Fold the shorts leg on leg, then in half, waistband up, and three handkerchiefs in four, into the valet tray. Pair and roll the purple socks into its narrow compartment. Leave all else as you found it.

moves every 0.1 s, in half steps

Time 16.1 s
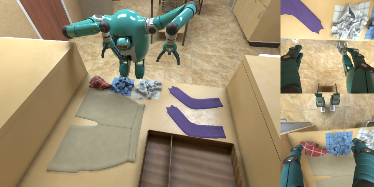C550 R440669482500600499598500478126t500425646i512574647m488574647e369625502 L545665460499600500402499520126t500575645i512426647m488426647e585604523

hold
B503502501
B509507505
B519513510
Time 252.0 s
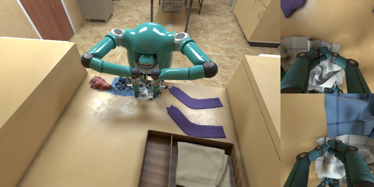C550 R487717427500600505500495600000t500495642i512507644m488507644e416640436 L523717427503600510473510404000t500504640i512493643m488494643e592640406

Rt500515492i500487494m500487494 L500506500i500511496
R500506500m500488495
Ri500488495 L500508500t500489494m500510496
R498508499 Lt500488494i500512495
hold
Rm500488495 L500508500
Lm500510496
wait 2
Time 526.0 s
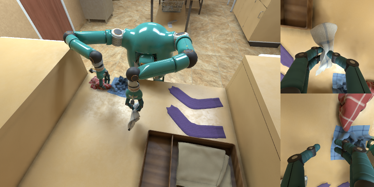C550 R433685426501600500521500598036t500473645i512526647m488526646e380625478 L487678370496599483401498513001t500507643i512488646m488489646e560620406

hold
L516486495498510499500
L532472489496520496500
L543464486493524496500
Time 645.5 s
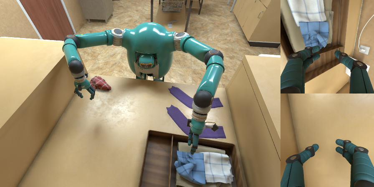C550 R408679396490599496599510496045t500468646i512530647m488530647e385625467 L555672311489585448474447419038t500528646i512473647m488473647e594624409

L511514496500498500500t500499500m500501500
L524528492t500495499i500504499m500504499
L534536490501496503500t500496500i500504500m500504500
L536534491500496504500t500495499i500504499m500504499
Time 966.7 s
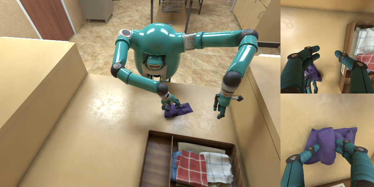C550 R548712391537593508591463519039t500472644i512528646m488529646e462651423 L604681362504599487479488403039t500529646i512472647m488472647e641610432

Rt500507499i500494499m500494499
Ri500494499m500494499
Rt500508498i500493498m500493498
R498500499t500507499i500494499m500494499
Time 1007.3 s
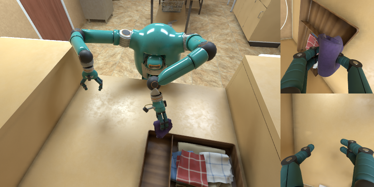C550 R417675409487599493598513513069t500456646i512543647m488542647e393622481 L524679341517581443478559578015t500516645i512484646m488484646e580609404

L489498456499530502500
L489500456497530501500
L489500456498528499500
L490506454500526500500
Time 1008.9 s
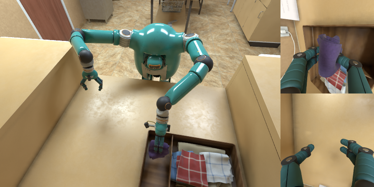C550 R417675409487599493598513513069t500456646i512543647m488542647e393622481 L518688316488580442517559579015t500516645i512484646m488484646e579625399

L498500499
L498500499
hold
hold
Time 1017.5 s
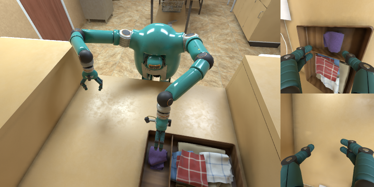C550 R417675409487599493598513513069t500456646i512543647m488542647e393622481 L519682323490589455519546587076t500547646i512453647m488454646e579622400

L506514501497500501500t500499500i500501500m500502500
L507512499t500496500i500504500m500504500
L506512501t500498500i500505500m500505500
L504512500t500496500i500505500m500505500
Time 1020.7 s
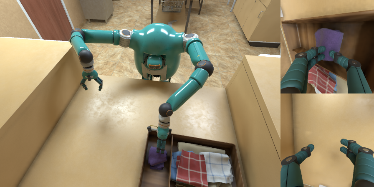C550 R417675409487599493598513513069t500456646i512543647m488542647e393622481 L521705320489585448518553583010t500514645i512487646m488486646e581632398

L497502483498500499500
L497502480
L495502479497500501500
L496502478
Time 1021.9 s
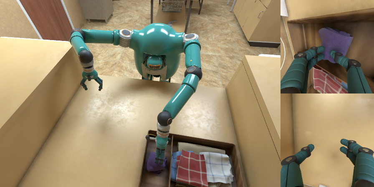C550 R417675409487599493598513513069t500456646i512543647m488542647e393622481 L519706308488582444517557580012t500515646i512486646m488486647e570642399

L498490495
L500484496
L500480496
L501478498t500503500i500497500m500498500
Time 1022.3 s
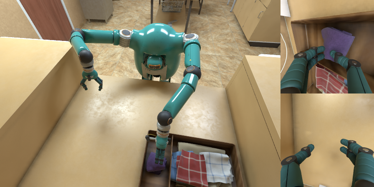C550 R417675409487599493598513513069t500456646i512543647m488542647e393622481 L519703306488582444517557580012t500515646i512486646m488486647e568641399

L500470504
L503458508502500501500t500504500i500496500m500496500
L503452515504500500500t500504500i500496500m500495500
L503450520505500498500i500496500
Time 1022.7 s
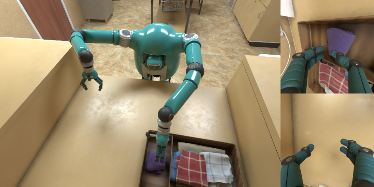C550 R417675409487599493598513513069t500456646i512543647m488542647e393622481 L519695308488583445517556581020t500519646i512482646m488482647e571635399

L502450523507500499500t500505500i500495500m500495500
L503454529510500498500
L503458533510500498500t500505500i500495500m500495500
L502460537510500498500
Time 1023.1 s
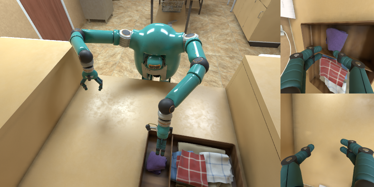C550 R417675409487599493598513513069t500456646i512543647m488542647e393622481 L520685314489586450518551584030t500524646i512477646m488477647e575627399

L502464539510500498500t500505500i500495500m500495500
L502470537510500498500
L500484522
hold
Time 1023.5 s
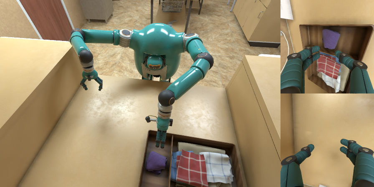C550 R417675409487599493598513513069t500456646i512543647m488542647e393622481 L520678321490589455518546587039t500529646i512472646m488473647e579622400

hold
L500500500
hold
L504498502t500502500i500498500m500497500
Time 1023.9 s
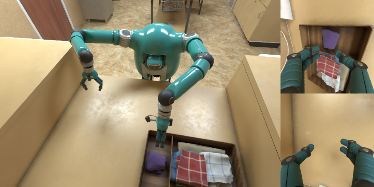C550 R417675409487599493598513513069t500456646i512543647m488542647e393622481 L520678322490589455518546587040t500529646i512472646m488472647e579622400

L509492513503494499500e509482505
L512484529503490499500t500503500i500496500m500496500e517470506
L514480539504488500500t500503500m500497500e524468510
L519478541504486500500t500504500i500496500m500497500
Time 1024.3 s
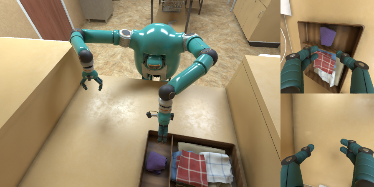C550 R417674409487599493598513513069t500456646i512543647m488542647e393622481 L523675328494590457512544589047t500533646i512469646m488468647e583617402

L521482542505486498500t500504500i500496500m500496500
L521484542505486498500i500496500
L522480545507484499500t500505500i500495500m500495500
L523482548507484499500
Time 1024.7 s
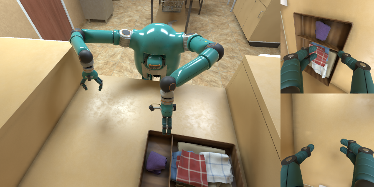C550 R417675409487599493598513513069t500456646i512543647m488542647e393622481 L527672336499591459503541591054t500536646i512465646m488465647e588611404

L523486548506484501500t500506500i500495500m500494500
L525490548506484501500t500503500m500496500
L527492549507486499500t500505500i500494500m500494500
L526494551506486501500i500496500m500496500
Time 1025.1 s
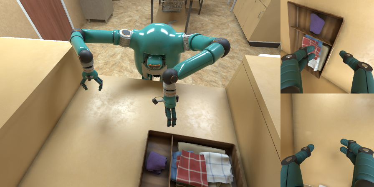C550 R417675409487599493598513513069t500456646i512543647m488542647e393622481 L533669348503593464492536593067t500543646i512458646m488458647e595606407

L526494551506486501500t500506500i500494500m500494500
L527494549506486501500t500504500i500496500m500496500
L528496550506486501500t500505500i500494500m500495500e531480518
L528496550506486501500t500504500
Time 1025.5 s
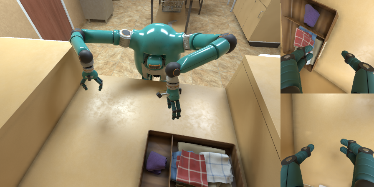C550 R417675409488599493598513513069t500456646i512543647m488542647e393622481 L539668359506594468481533593078t500548646i512453646m488453647e602602410

L528496550506486501500t500505500i500495500m500495500
L527494549506486501500
L526498547506486501500t500505500i500495500m500495500
L525498544506488501500t500503500i500497500
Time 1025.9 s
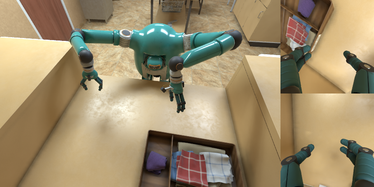C550 R417675409487599493598513513069t500456646i512543647m488542647e393622481 L545667370508596472472529591088t500553646i512448647m488448647e609600414

L525498544506488501500t500505500i500495500m500495500
L526498542506488501500t500503500i500497500m500497500
L524500541506488501500t500504500i500495500m500496500e524488519
L522500536504490500500i500497500e519490516
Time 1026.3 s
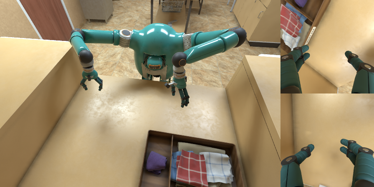C550 R417674409487599493598513513069t500456646i512543647m488542647e393622481 L551667379509597477464525590096t500557646i512443647m488444647e614599417

L513500522
L505504507503498499500
hold
hold
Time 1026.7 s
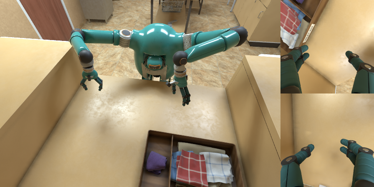C550 R417675409487599493598513513069t500456646i512543647m488542647e393622481 L552667380510597478462524589098t500558646i512442647m488443647e616598418

hold
hold
hold
hold
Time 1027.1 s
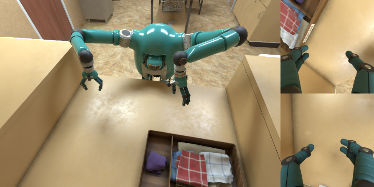C550 R417675409487599493598513513069t500456646i512543647m488542647e393622481 L552667380510597478462524589098t500558646i512442647m488443647e616598418

hold
hold
hold
hold
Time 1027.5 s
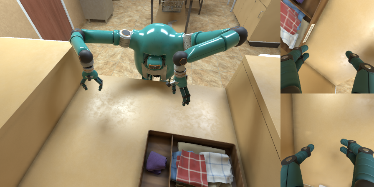C550 R417675409487599493598513513069t500456646i512543647m488542647e393622481 L552667380510597478462524589098t500558646i512442647m488443647e616598418

done
